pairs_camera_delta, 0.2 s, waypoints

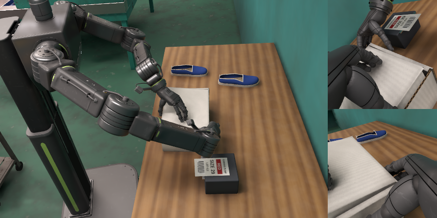R 142 81 1126, -35 15 92, 82 -43 38, 81, tips 13 -10 103, 18 90 104, 4 90 105, -11 90 102, -23 87 86. L 28 29 1154, 8 85 51, -86 -21 47, 81, tips 13 7 103, 17 -88 104, 2 -94 104, -11 -90 102, -24 -88 86. Base. Camera 895, -10 -76 -64

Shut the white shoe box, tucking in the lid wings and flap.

R: position x=-1 y=+1 z=+0 rotation rx=-0.1 ry=-0.1 rz=-0.1 thumb thumb_x=+0 thumb_y=+1 thumb_z=+0 index index_x=+0 index_y=+1 index_z=-1 middle middle_x=+0 middle_y=-1 middle_z=+0 ring ring_x=+0 ring_y=+0 ring_z=+0 little little_x=+0 little_y=+1 little_z=-1 | L: position x=-9 y=+5 z=+3 rotation rx=+3.2 ry=-3.2 rz=+5.7 thumb thumb_x=-1 thumb_y=+0 thumb_z=+0 index index_x=+1 index_y=+0 index_z=+0 middle middle_x=+2 middle_y=+7 middle_z=+2 ring ring_x=+0 ring_y=+0 ring_z=+0 little little_x=+0 little_y=-1 little_z=-1 | base forward=+0 left=+0 turn_left=+0.0
